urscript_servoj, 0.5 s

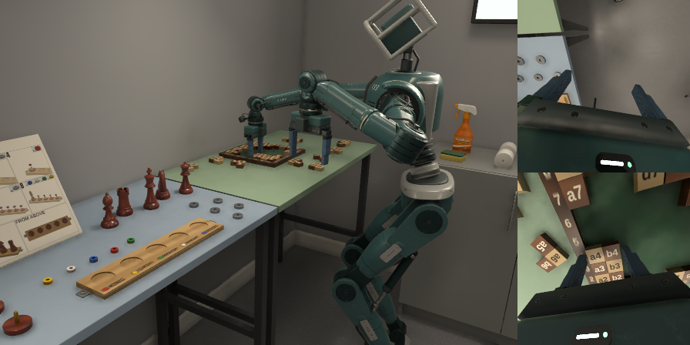R joints 86 15 -99 48 -86 81 47, 611 -144 838, -1 0 -100, -25 -97 1, 64. L joints 119 102 -93 125 -80 114 -95, 266 439 1013, 0 1 -100, -86 50 0, 110. Torso joints 344. Base. Camera 23 1690 1373, 28 -91 -31, -95 -30 2
servoj([1.5036, 0.2550, -1.7273, 0.8341, -1.4990, 1.4086, 0.8282]) # right
rq_move(106) # right
servoj([2.0711, 1.7822, -1.6230, 2.1846, -1.4003, 1.9896, -1.6577]) # left
rq_move(0) # left
set_torso([0.344])
set_base([0.000, 0.000, 0.0000])

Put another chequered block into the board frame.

servoj([1.5842, 0.5577, -1.7322, 1.2555, -1.5108, 1.4271, 1.2459]) # right
rq_move(85) # right
set_base([0.000, 0.000, 0.0003])
